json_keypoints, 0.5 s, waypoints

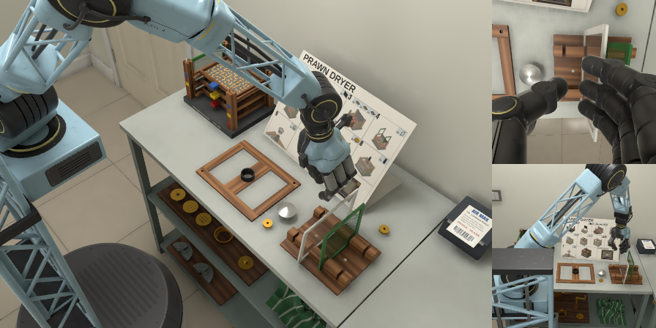R 510 -543 206, 18 -10 -98, -6 -99 9, 12, tips 0 -19 176, 30 17 178, 0 16 178, -30 17 178. Camera -138 -921 1066, 47 48 -74, 71 -71 0
{"arm": {"points": [488.5, -531.1, 323.6, 511.1, -527.1, 204.7, 509.0, -559.2, 207.7], "thumb": [0.0, -19.3, 175.9], "index": [30.3, 16.9, 178.0], "middle": [0.0, 16.2, 178.0], "ring": [-30.3, 17.0, 178.3]}}

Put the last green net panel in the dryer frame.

{"arm": {"points": [464.6, -617.9, 322.0, 485.3, -614.1, 202.7, 483.4, -646.3, 205.8], "thumb": [0.0, -19.1, 175.8], "index": [30.3, 17.1, 178.0], "middle": [0.0, 16.8, 178.0], "ring": [-30.3, 16.0, 178.3]}}
